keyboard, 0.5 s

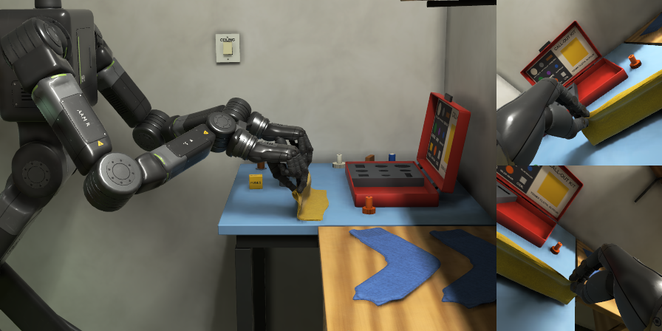R 105 400 1550, 43 90 -6, 89 -44 -13, 0, tips 15 37 124, 24 48 125, 6 48 125, -10 43 56, -22 42 51. L 136 398 1767, 44 90 -6, -89 44 12, 0, tips 15 -35 125, 24 -46 124, 6 -47 125, -10 -43 56, -22 -42 51. Base. Camera 1274, -1 22 98, 100 2 0

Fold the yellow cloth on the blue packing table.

R> a54 f42 w7 k2 l12 thumb -1 0 1 L> a54 f43 w7 k2 l12 thumb -1 0 1
